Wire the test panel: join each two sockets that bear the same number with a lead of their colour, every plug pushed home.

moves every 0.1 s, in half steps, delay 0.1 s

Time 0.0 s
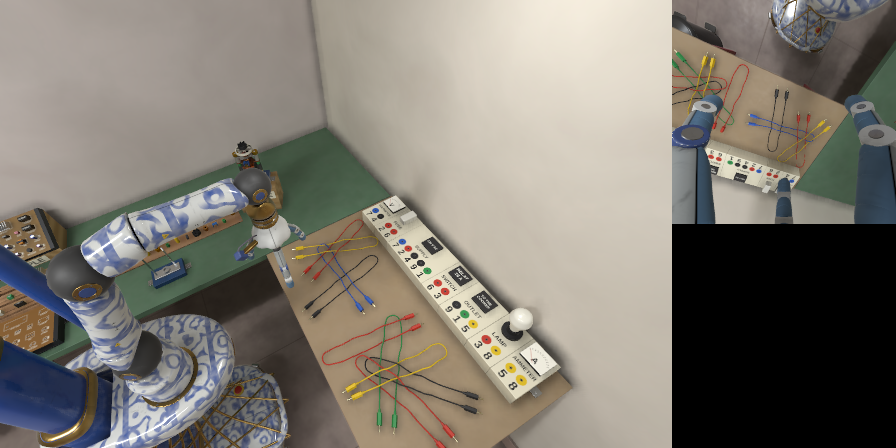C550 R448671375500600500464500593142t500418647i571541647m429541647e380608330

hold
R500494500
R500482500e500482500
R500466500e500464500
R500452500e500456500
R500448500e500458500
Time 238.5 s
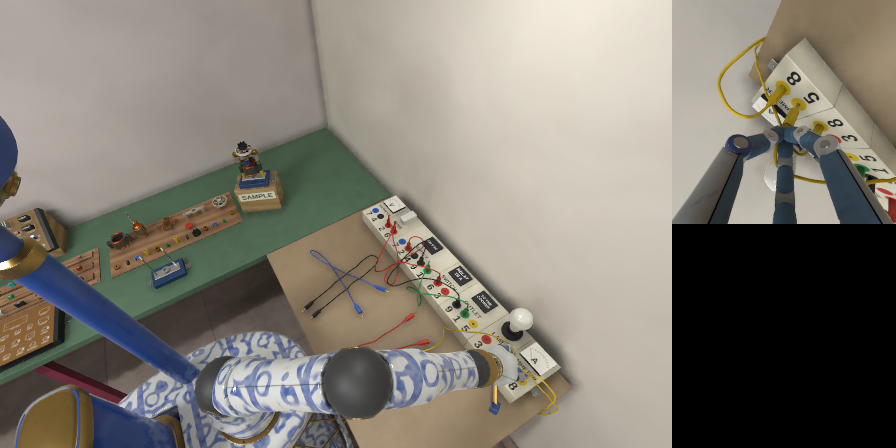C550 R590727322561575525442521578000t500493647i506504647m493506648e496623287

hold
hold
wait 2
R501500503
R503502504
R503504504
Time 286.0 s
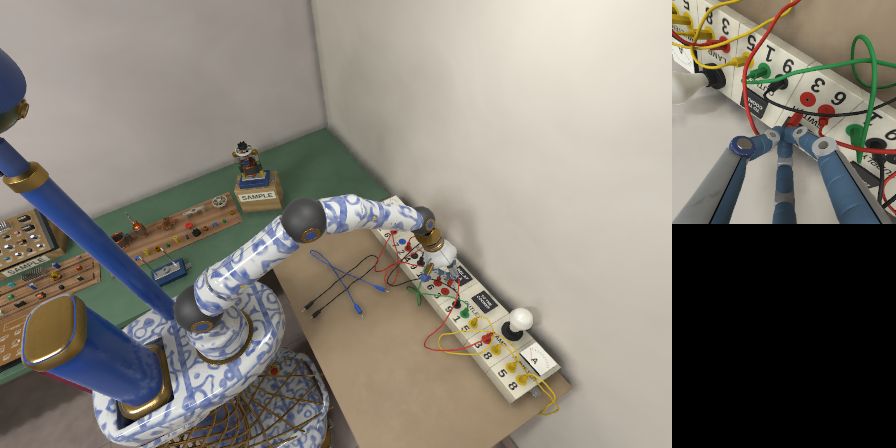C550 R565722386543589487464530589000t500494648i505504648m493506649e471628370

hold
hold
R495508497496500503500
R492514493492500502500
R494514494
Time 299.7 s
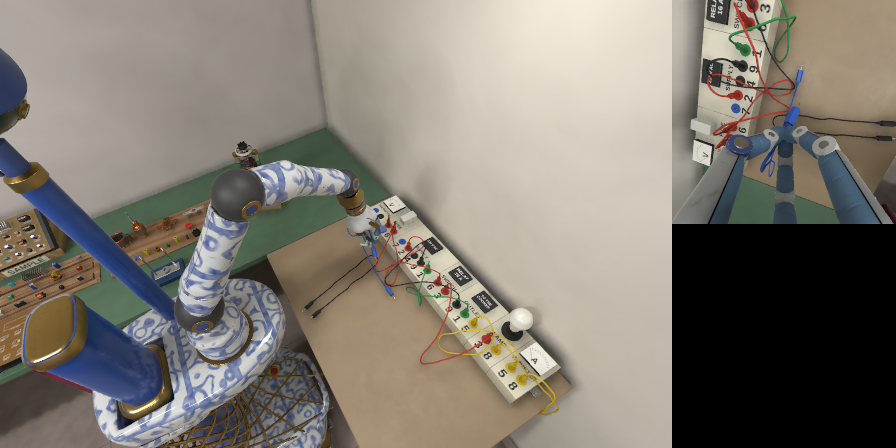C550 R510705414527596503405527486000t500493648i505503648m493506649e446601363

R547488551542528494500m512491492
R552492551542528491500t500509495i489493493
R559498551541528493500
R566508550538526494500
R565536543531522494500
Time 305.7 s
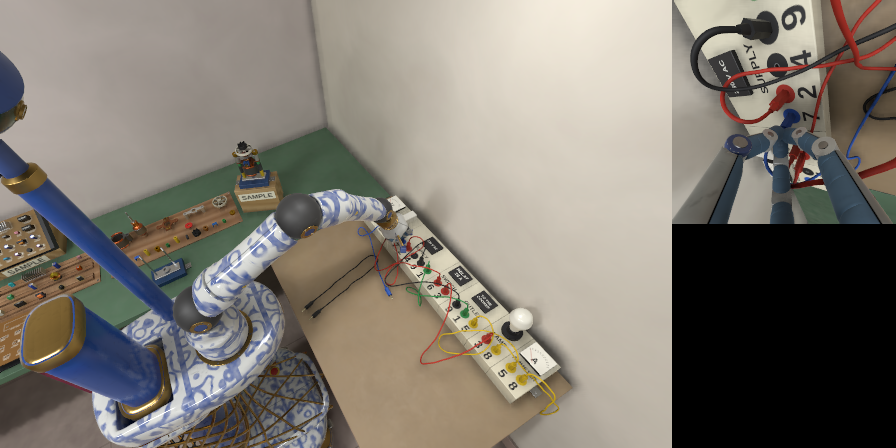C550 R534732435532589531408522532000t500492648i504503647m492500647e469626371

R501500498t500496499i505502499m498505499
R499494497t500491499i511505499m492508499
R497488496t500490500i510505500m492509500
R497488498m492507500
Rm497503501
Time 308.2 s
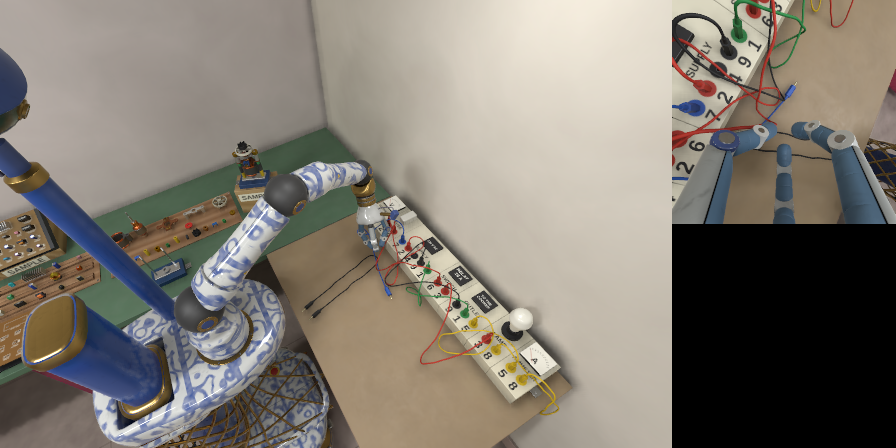C550 R512722417516587454413490452021t500482647i516509647m484510646e460626387

R501550487461470508500
R503552483462472506500
R505552482469478506500
R504550484478484506500
R504542484487490502500
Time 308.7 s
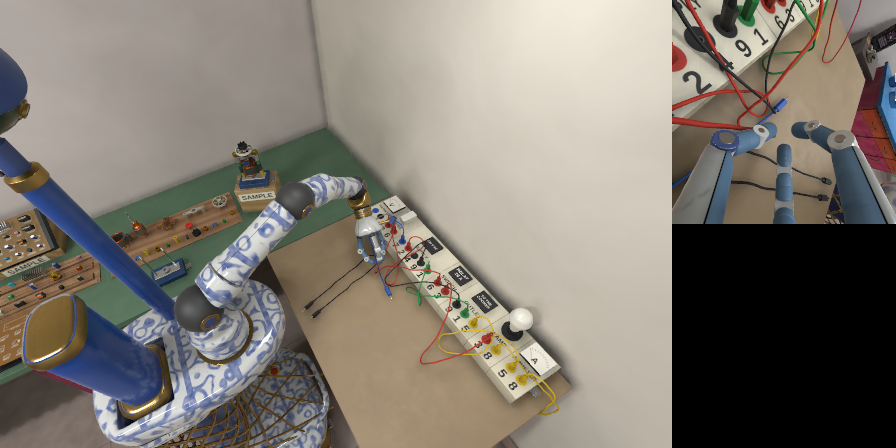C550 R513736412524569432428465440021t500482647i516509647m484510646e460644399

R504532489
R504518493
R502508497
R499504497t500499499
hold
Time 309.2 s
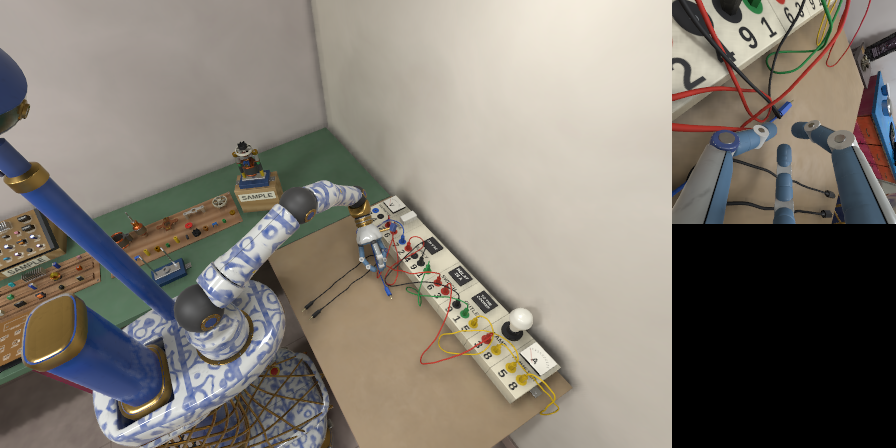C550 R513742410526566430430463439021t500482647i516509647m484510646e461650401

hold
hold
R507502483510500503500t500496500i503502500m497501500
R514506467518500508500
R519510453526502510500t500496500
R518516451531502510500t500499500m499501500
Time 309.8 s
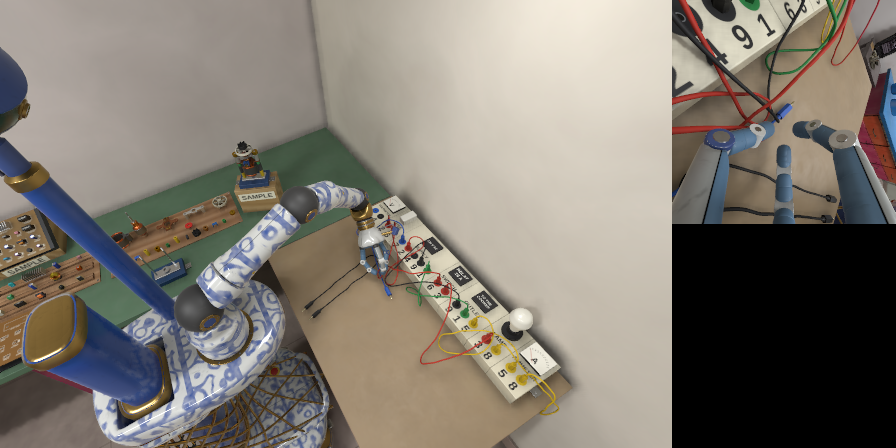C550 R515743405523574436431466436027t500478646i518511646m482510646e465643393

R517522452527502508500t500501501
R516528459521502507500
R510530474
R506526485503500502500
R504520493
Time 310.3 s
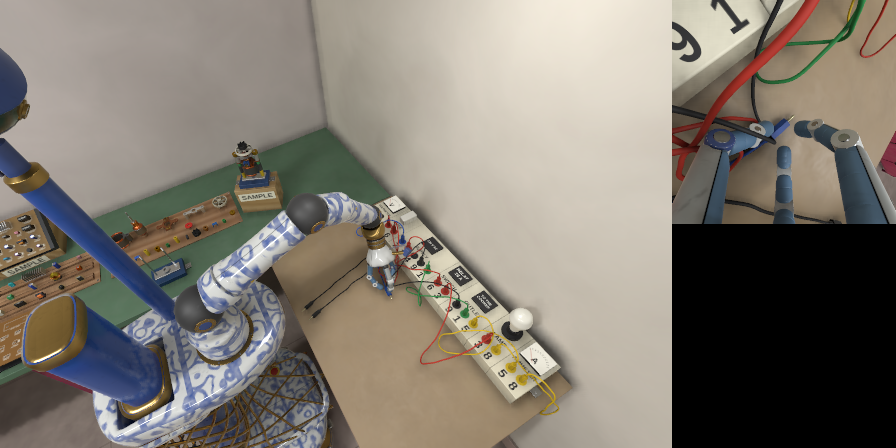C550 R519750395517585451432474431028t500478647i519511647m481511646e470639383

R502512497
R501506498
hold
Rt500499500
Rt500503500i498499500m502499500
Rt500505500i496498500m504498500
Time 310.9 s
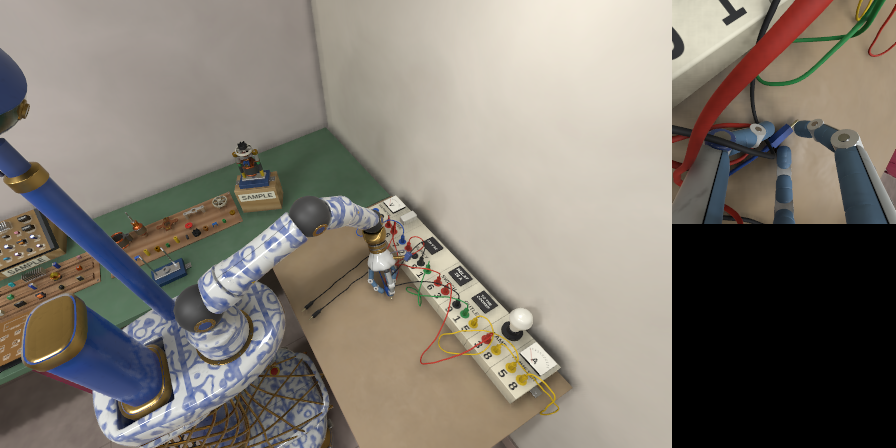C550 R519753394517586451432474431027t500479647i519511647m481511647e471641383

Rt500505500i496498500m504498500
Rt500505500i496497500m504497500
Rt500504500i496497500m504497500
Rt500503500i496497500m504497500
Rt500504499i495498498m505497498
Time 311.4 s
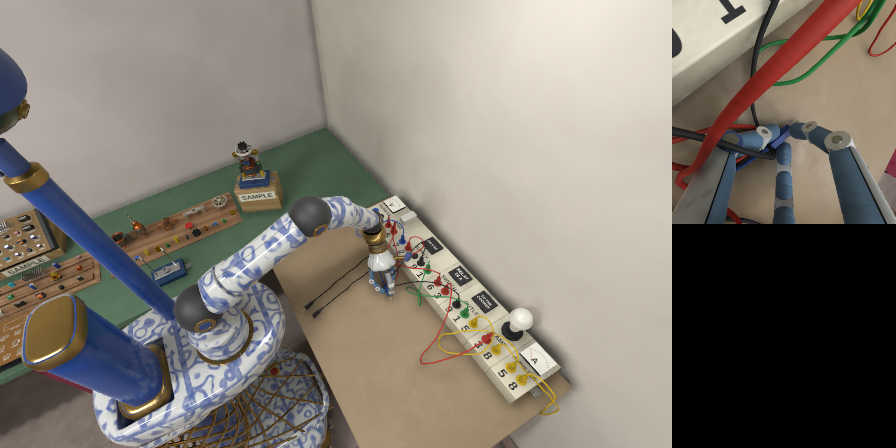C550 R519753394517585451432474431014t500486647i513507647m486508647e471641383

Rt500505498i496498498m505497497
Ri497498498m505497497
hold
hold
R497500498
R494500499
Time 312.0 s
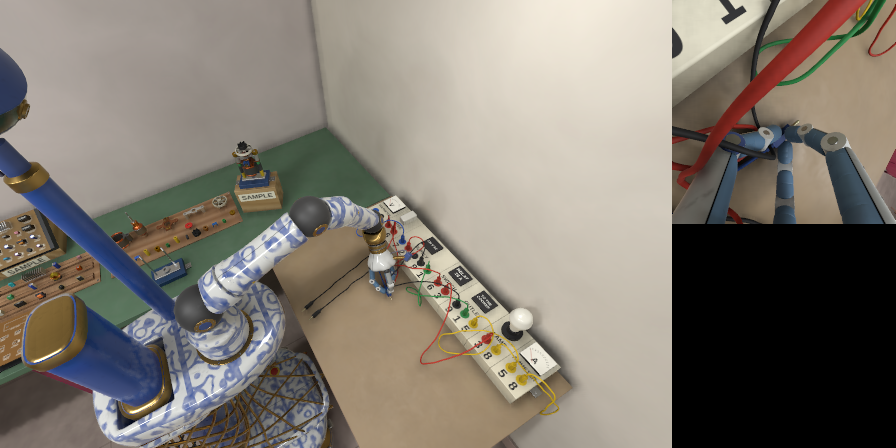C550 R519753394517585451432474431008t500488646i509505645m489508646e471641383

R489500496
R485500494
R483500493
R482500495
R485500494
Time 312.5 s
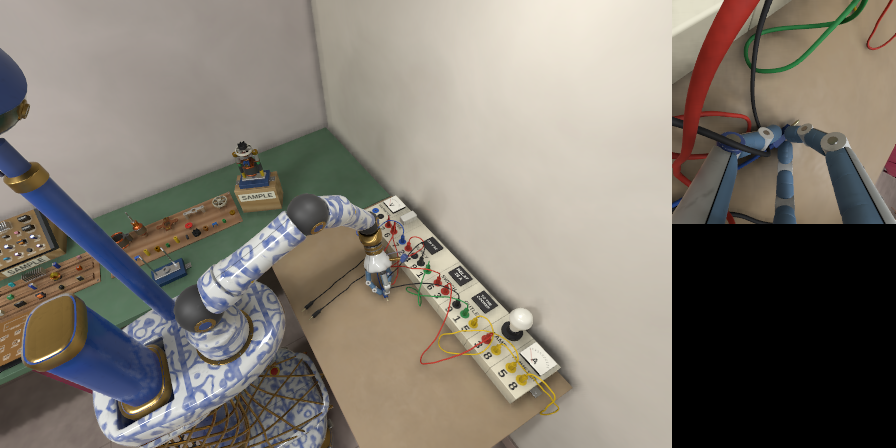C550 R516753393517585451432474431007t500488646i509504644m489508646e470639383

R489500496
hold
R498500499
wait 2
Rt500502499i500501500m502497499
Rt500498500i504503501m498499500
Rt500493500i508505502m495501500
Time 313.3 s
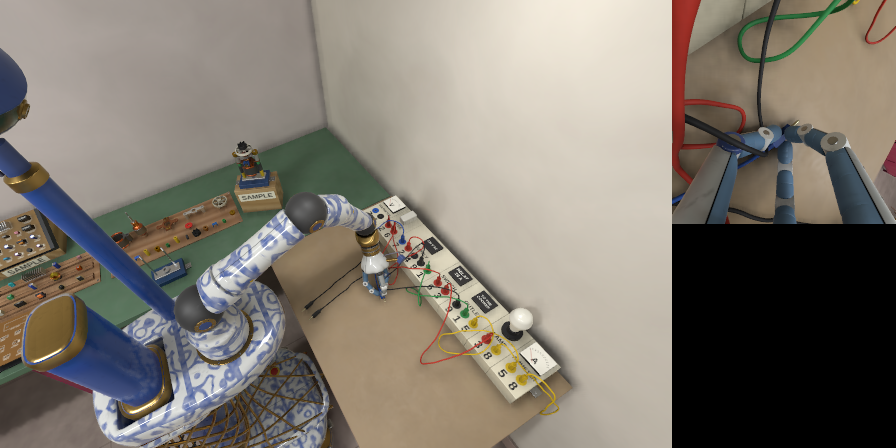C550 R514753392517585451432474431008t500488646i509505644m489508646e469637383

Rt500492500i508505502m493502501
Rt500493500
Rt500497500
R497490505497500498500t500499501i501500500m500501500
R493472517490500497500
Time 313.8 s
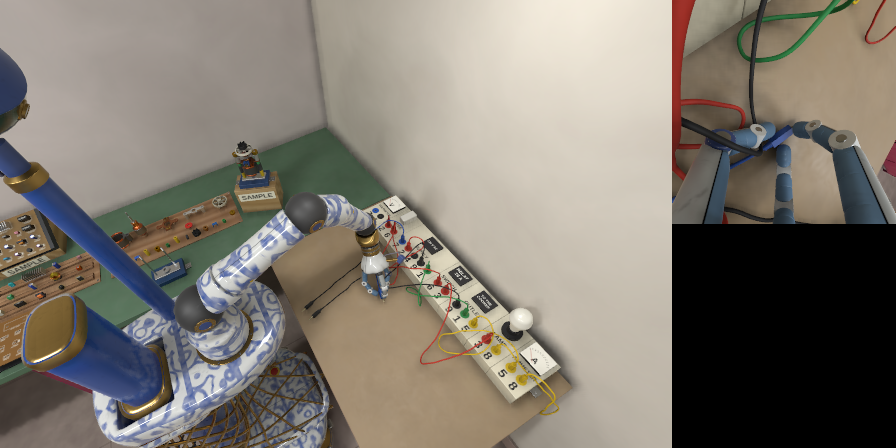C550 R513753392517585451432474431024t500480646i517510647m483510647e469637383

R489462533482500495500
R483464548475500491500
R480474553471500491500
R482480554473500492500
R485486544481500494500
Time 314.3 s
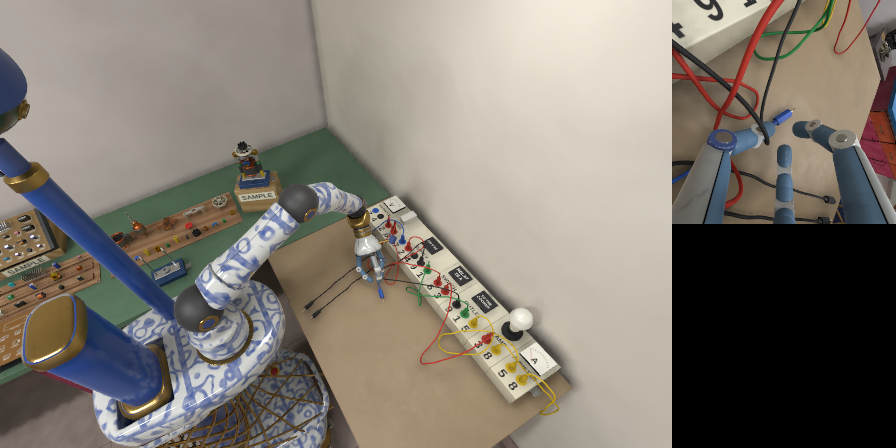C550 R510744403522572435430465437024t500480647i517510647m483511647e463641394

R487490532
R491494520497500498500t500503499i497499499m502498499
R496496511t500505498i495498498m504497498
R498498503t500502499i498499499m502498499
Rt500503499i498498499m503498499
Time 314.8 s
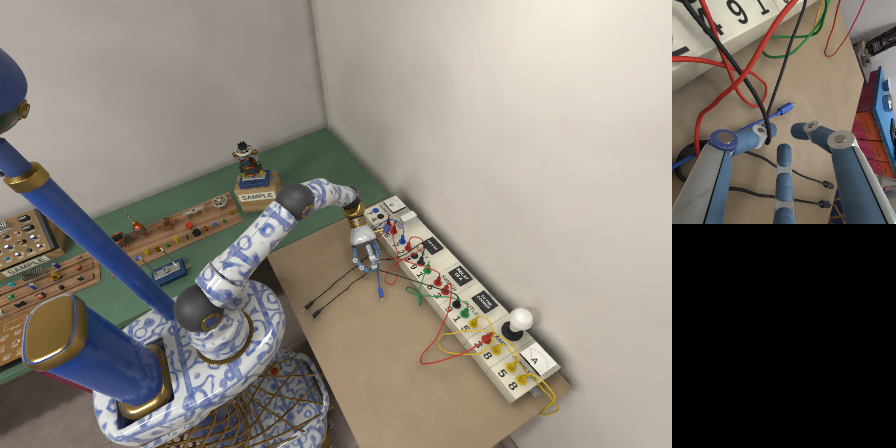C550 R508742409524567430429463440018t500482646i514509645m485509645e460646401

Rt500499501i502501501m498501501
R499500502
Rm498501501
hold
R503498502502496501500
R510494506507490504500
R515490506512484507500
R517488507519476511500
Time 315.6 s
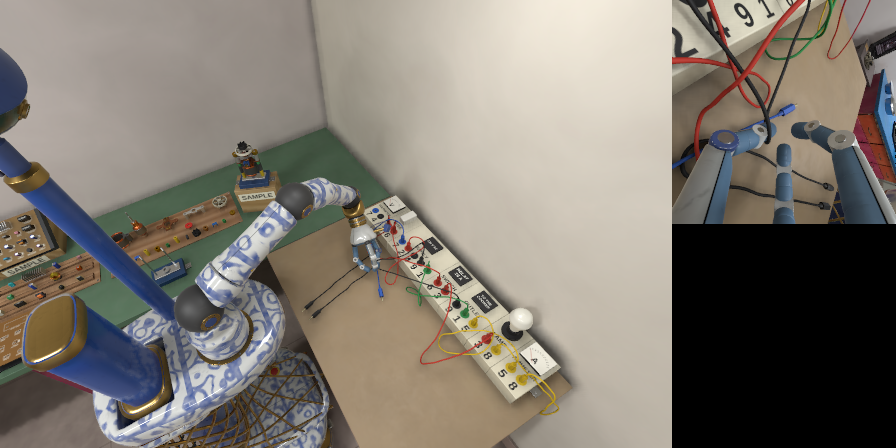C550 R509742410526569432432464437021t500481647i516509646m484509646e460645400

R517486510523472513500
R517484507523470513500
R515484506523472513500
R514484503519476511500
R513486505514482508500
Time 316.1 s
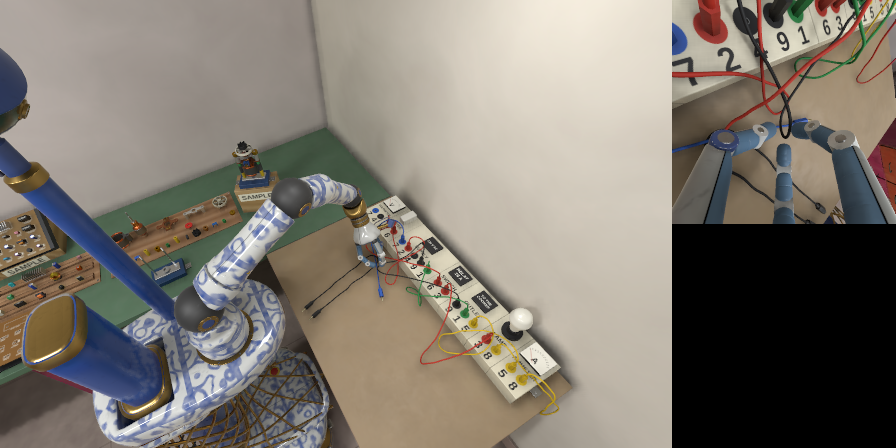C550 R513738413532583455455472416021t500481647i516509646m484509646e461632390

R510488506508490507500
R507490504
hold
hold
hold
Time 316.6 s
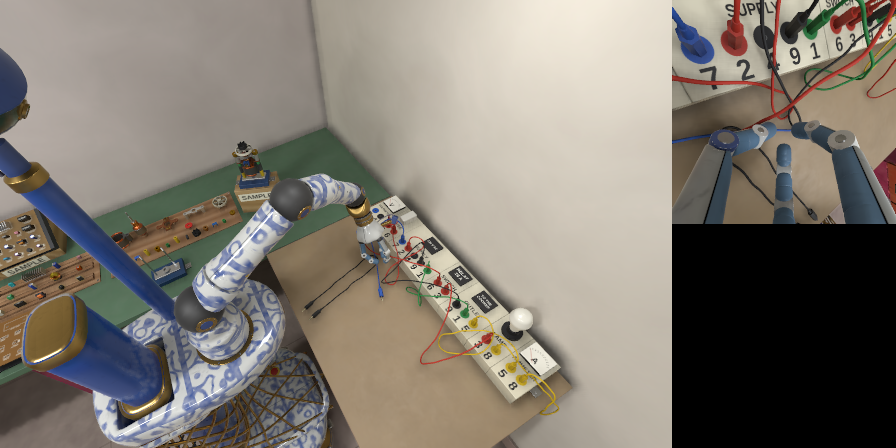C550 R515736414531588463463475410021t500481647i516509646m484509646e462628385

hold
R486498488500510500500t500497499i503502500m497502500
R472496473498520499500
R466496463497530498500t500497500
R468500455497540498500
R477506446497546498500
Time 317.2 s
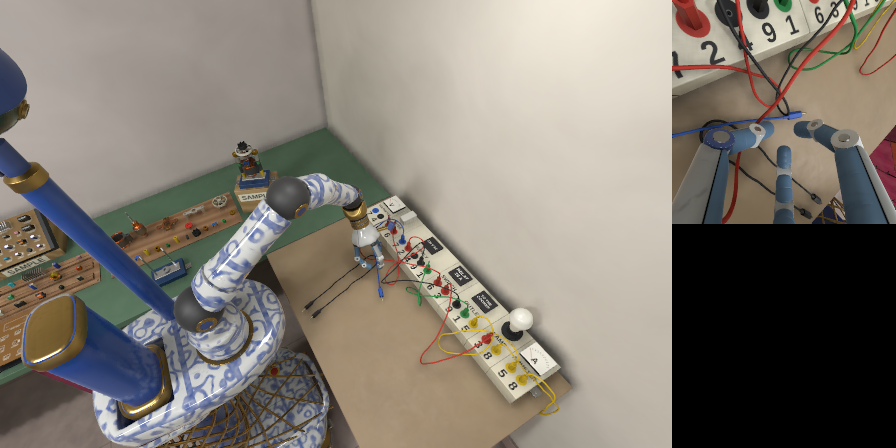C550 R509735408525587457448475418027t500478646i519511646m481511646e461626384

R492514441496544500500
R514526446497534501500
R528540454498524499500
R526550469498512499500
R521554487
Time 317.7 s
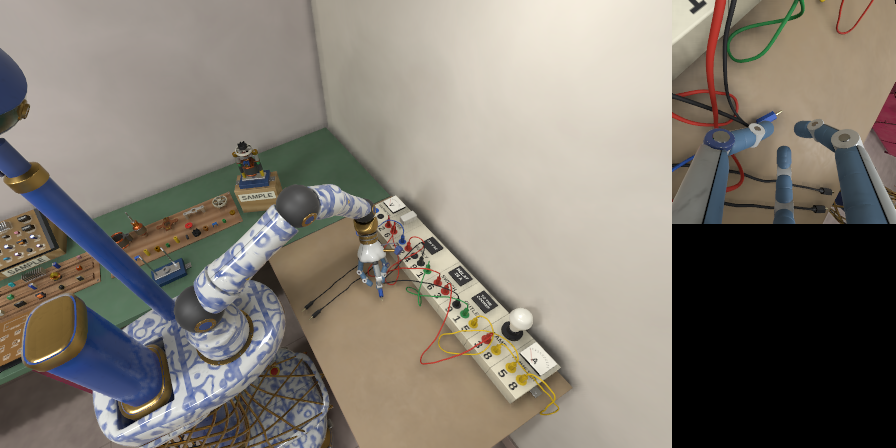C550 R511743393511585449424474440028t500478647i519511646m481511646e466630382

R513546498
R504534500
R500524500
R502516501t500503500i499499500m502499500
R502508501t500505500i494496500m504498500
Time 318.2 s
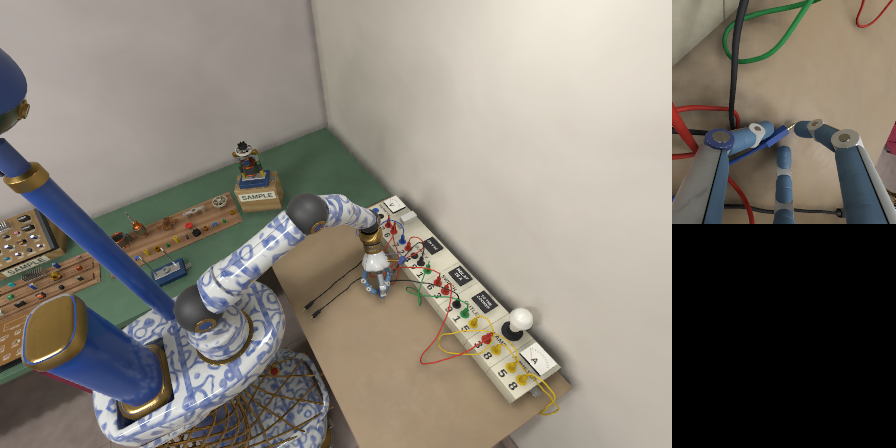C550 R513753392511585449424474440027t500478647i519511646m481511646e470639384

Rt500505500i492495500
Rt500505500i496498500m504498500
Rt500505500i496498500m504498500
Rm504498500
Rt500502499i497498499m502498499
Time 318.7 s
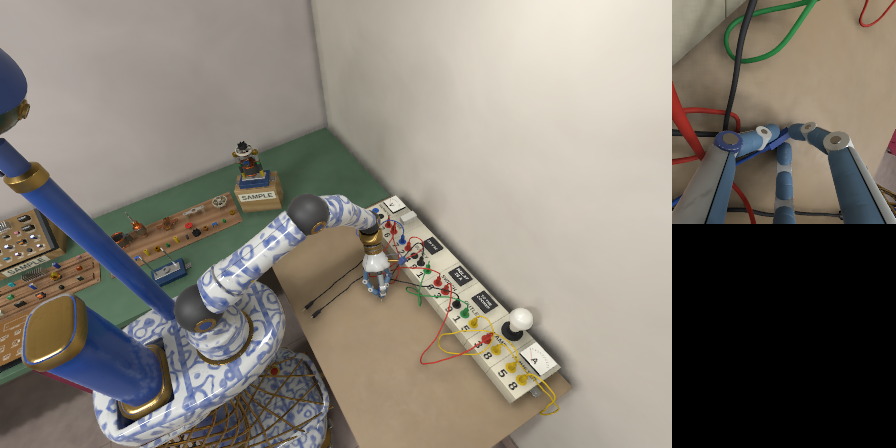C550 R513753392511585449424474440013t500486647i512507647m486509647e470640384

Rt500504498i495497498m505496498
hold
hold
R498500499
R494500499
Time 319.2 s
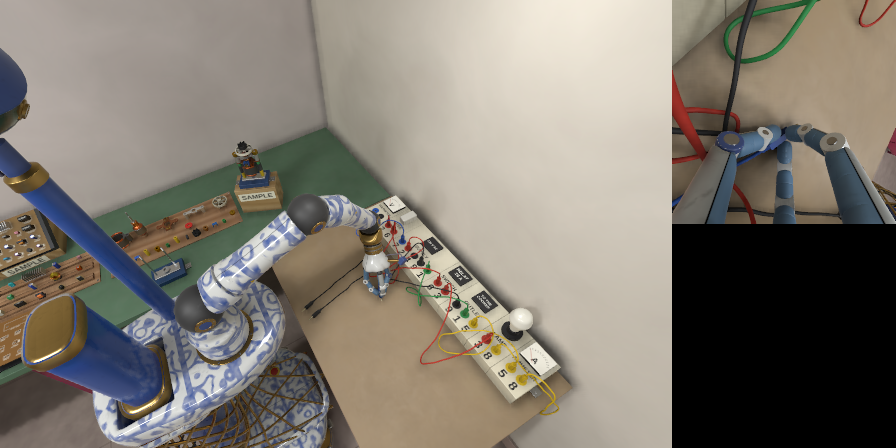C550 R513753392511585449424474440009t500487646i509505646m488508647e470640384

R486500497
R474500493
R466500491
R461500492
R459500491
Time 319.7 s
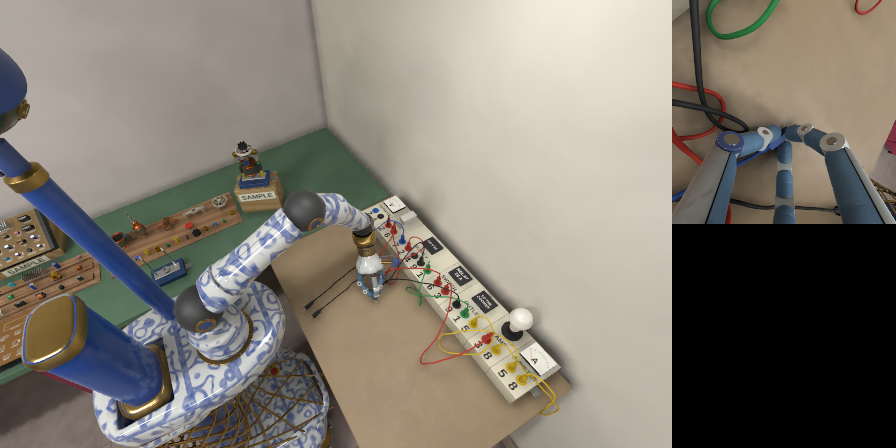C550 R507753391511585449424474440009t500487646i509505646m488508646e468636384

R465500492
R476500494
R488500498
hold
hold
